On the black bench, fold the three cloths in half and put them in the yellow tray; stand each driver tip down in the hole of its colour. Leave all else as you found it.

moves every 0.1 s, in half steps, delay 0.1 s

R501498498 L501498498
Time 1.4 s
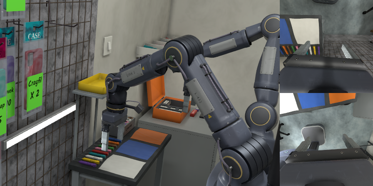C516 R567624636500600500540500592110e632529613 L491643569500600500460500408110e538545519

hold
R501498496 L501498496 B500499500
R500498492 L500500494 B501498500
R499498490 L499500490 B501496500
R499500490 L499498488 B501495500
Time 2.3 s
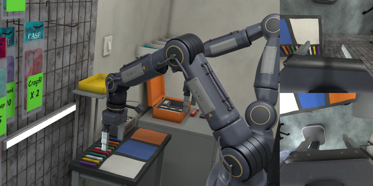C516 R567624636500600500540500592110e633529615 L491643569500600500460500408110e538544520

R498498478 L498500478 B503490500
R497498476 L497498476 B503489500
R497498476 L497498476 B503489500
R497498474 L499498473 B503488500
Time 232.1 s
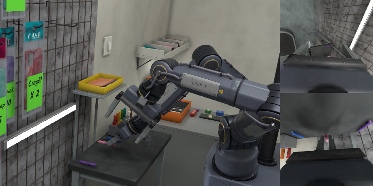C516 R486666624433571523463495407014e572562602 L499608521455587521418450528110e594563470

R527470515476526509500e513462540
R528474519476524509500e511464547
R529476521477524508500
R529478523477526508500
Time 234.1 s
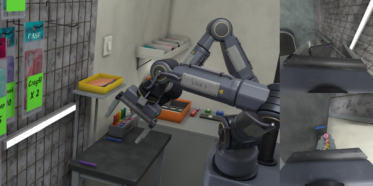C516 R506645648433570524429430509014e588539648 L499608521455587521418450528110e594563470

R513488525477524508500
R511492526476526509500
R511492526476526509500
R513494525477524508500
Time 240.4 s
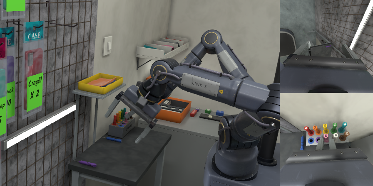C516 R501657685434572523533501594014e591557685 L499608521455587521418450528110e594563470

hold
hold
R504496501
R508492498
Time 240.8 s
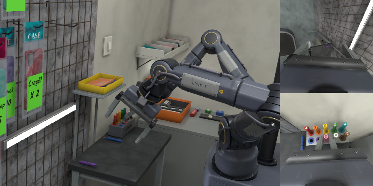C516 R501657685434572523533501594019e591557685 L499608521455587521418450528110e594563470

R512488497
R517484495
R521480494
R521476494
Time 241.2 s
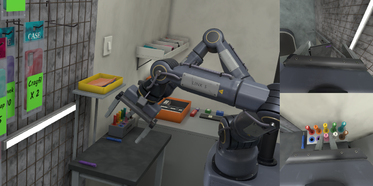C516 R503655684434572523533500594019e593555684 L499608521455587521418450528110e594563470

R515484494
R508492498
hold
hold
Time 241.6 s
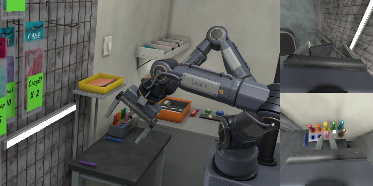C516 R506652683434572523533501594019e596552683 L499608521455587521418450528110e594563470

R506496492504496499500
R510494485508490498503
R518490474513486496500
R522486467517482495500
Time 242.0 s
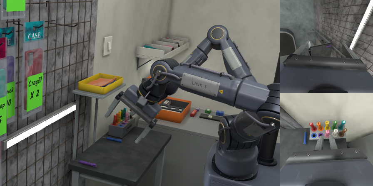C516 R507651682434572522530498595019e596551683 L499608521455587521418450528110e594563470

R522486459521478494500
R519486457524476495504
R509490460523476493500
R502494462525476493500e482486466
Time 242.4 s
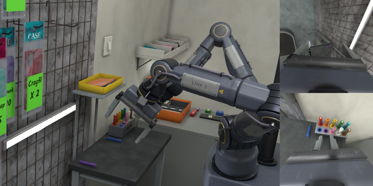C516 R511649673433571523514482597024e597547679 L499608521455587521418450528110e594563470

R494498464525476493500
R490500463523474492500
R488500464523476492500
R490498463523476492500
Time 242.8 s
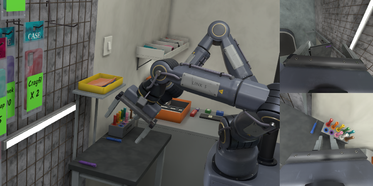C516 R509648664433570523492462592024e593545672 L499608521455587521418450528110e594563470

R490500463523476492500
R488500464523476492500
R487500462524474491500
R489500462523476492500
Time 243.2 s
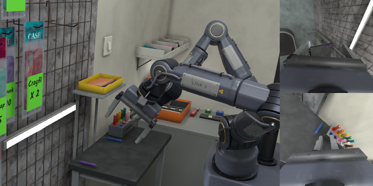C516 R507648657433570523475449582024e588544665 L499608521455587521418450528110e594563470

R490500463523476492500
R488498464523476492500
R487500462523476492500
R490502463523476492500
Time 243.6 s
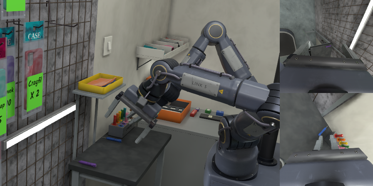C516 R504649647433571524455437563024e585544656 L499608521455587521418450528110e594563470

R488500464523474493500e486500456
R487500462523474493500e485500454
R489500462523476492500e487502460
R487500462524476491500
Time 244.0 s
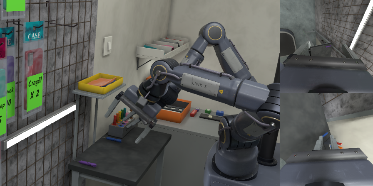C516 R501649639433570523441430541024e581544647 L499608521455587521418450528110e594563470

R488500464524476491500
R488500464523476492500
R489502462523474492500
R490502463523476492500
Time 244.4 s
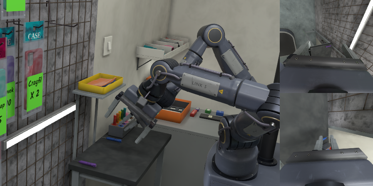C516 R498649631433571524432429519024e579545639 L499608521455587521418450528110e594563470

R487502462523476492500
R487502460523476493500
R487504462523476493500
R487504462523474492500
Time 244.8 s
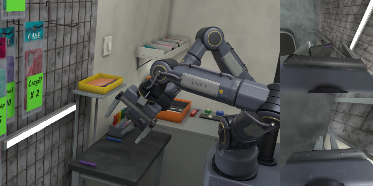C516 R495650623433570524427432494024e577547631 L499608521455587521418450528110e594563470

R487504462523474492500
R487506462523476492500
R487508462523476492500
R487508462523476492500
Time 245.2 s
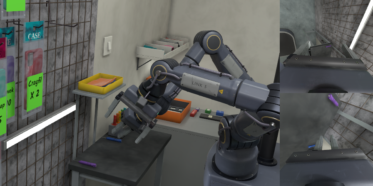C516 R492652614433571523426441468024e574550625 L499608521455587521418450528110e594563470

R487508462523476493500
R487510462523474493500
R488512464523474492500
R486512465523476492500
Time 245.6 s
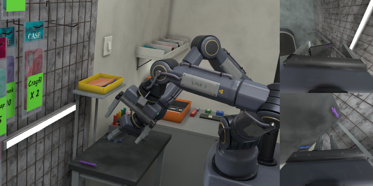C516 R488655605433570523432455442024e572554619 L499608521455587521418450528110e594563470

R486514465524476491500
R486516465524474491500
R486516466523474492500
R487518468523476493500
